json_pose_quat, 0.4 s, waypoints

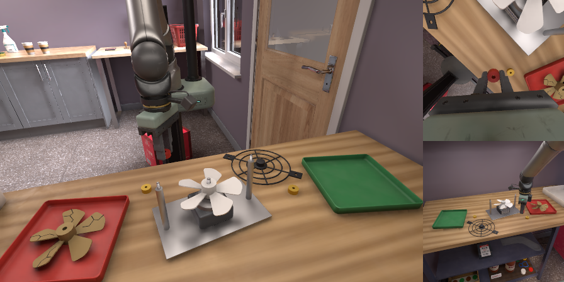R 572 -57 944, 0 0 -100, 82 -57 0, 26. Base. Camera 1082 -63 1258, -84 22 -50, 27 96 -3
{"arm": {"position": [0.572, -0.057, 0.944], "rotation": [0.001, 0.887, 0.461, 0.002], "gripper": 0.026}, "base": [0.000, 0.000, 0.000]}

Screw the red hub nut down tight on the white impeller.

{"arm": {"position": [0.622, -0.031, 0.989], "rotation": [0.000, 0.629, 0.777, 0.001], "gripper": 0.000}, "base": [0.000, 0.001, 0.000]}
